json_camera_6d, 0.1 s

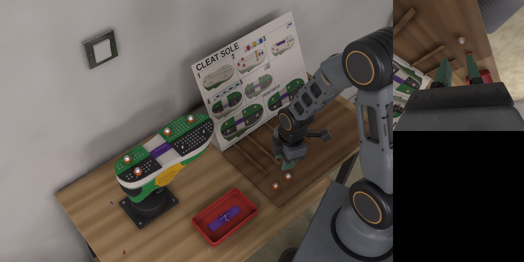R 255 83 1262, 1 64 77, 32 73 -61, 33. Camera 1118, -1 -64 -77
{"arm": {"position": [0.255, 0.083, 1.262], "rotation": [0.949, -0.246, 0.198, 0.316, 0.728, -0.609], "gripper": 0.033}}

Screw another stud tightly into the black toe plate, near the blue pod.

{"arm": {"position": [0.272, 0.104, 1.281], "rotation": [0.814, -0.449, 0.368, 0.581, 0.625, -0.521], "gripper": 0.033}}
